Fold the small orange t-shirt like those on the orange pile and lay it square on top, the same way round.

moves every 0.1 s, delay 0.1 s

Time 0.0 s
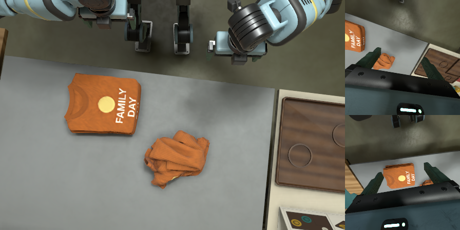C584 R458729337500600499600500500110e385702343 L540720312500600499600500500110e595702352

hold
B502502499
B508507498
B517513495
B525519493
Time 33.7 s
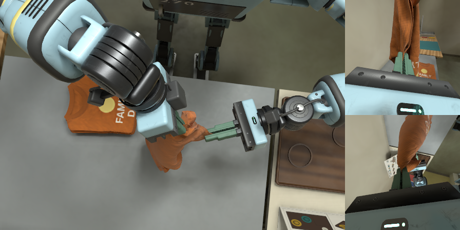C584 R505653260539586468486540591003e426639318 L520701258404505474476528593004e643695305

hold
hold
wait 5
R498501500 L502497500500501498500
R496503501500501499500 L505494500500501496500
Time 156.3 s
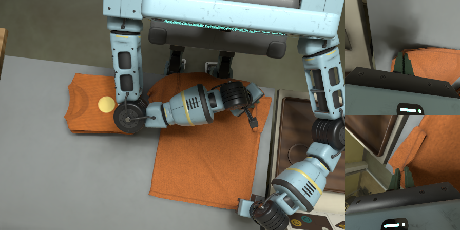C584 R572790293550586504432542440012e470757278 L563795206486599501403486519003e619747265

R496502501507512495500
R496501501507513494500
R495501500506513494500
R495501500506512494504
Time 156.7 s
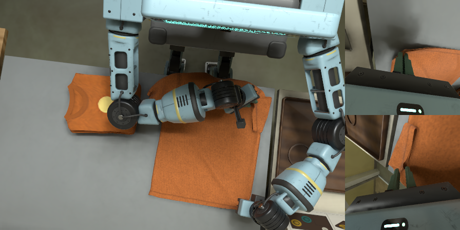C584 R570791293558581502426554459016e464764281 L563795206486599502403486519003e619747265

R496501500506512494500e488512508
R496501500506512495500
R495501500507512495500
R495501500507512494503
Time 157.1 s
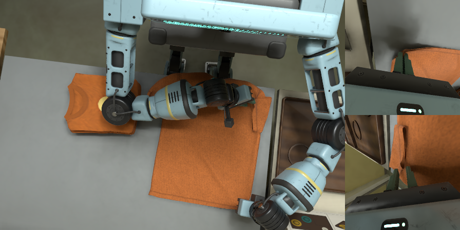C584 R568791293565576498425563478020e459770285 L563795206486599502403486519003e619748265

R495504501506511495500
R499498498500500500500
hold
hold
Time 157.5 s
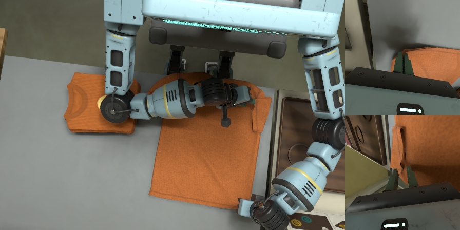C584 R568791292566575497426565482023e457771287 L564795206486599501403486519003e619748265

R500500500500500500500
hold
Re499494497
Re496482489
Re495471483
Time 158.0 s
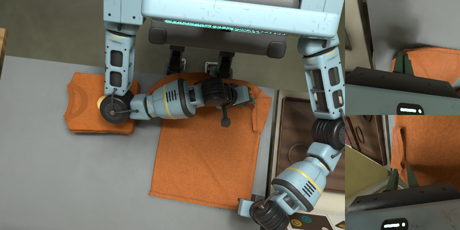C584 R568791292566575497426565482023e457771286 L563795206486599501403486519003e619747265

Re496467482 L500500500
Re498465482
R499500500e500465484
R499500500e501464486
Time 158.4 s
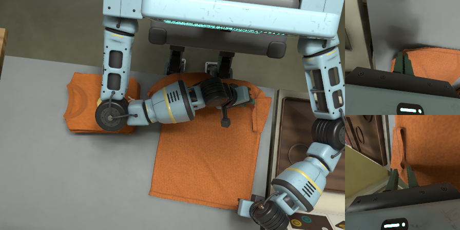C584 R568791292566575497426565482023e456757279 L563795206486599502403486519003e619747265

Re503464488
Re505464490
Re507464491
Re509464493
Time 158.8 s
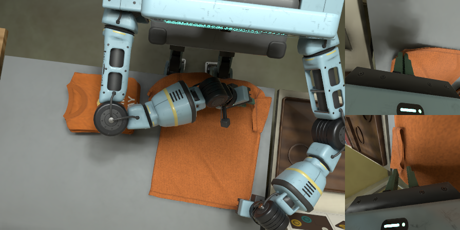C584 R568791292566575497426565482023e457741273 L563795206486599501403486519003e619747265

Re508474496
hold
hold
hold
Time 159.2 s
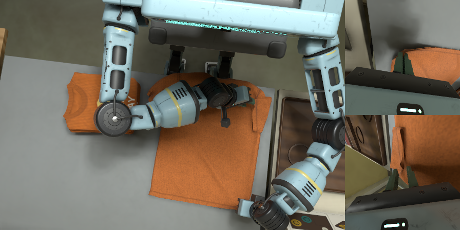C584 R568791292566575497426565482023e460731271 L563795206486599501403486519003e619747265

R500502498501502500500
R500504496502503500500
R500506494503505499500
R500507493504507499500e498509501
